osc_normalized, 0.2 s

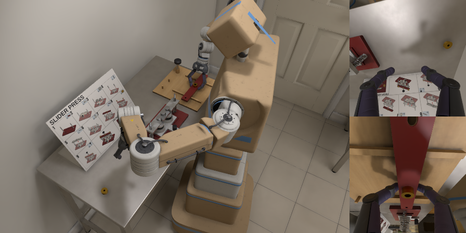R 247 -298 24, 11 41 -91, -97 26 0, 33, tips 0 -25 146, 0 25 146. L 413 299 130, 24 -11 -97, 40 92 -1, 59, tips 0 38 146, 0 -37 147. Base. Camera 3 922 1200, 19 -62 -76, -96 -29 0

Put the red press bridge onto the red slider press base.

[0.000, 0.000, 0.000, 0.000, 0.000, 0.000, 0.71, 0.000, 0.000, 0.000, 0.000, 0.000, 0.000, 0.084, 0.260, -0.118, 0.012, 0.089, 0.135, 0.05, 0.000, 0.000, 0.000, 0.000, 0.000, 0.000, 0.000, 0.000, 0.000]
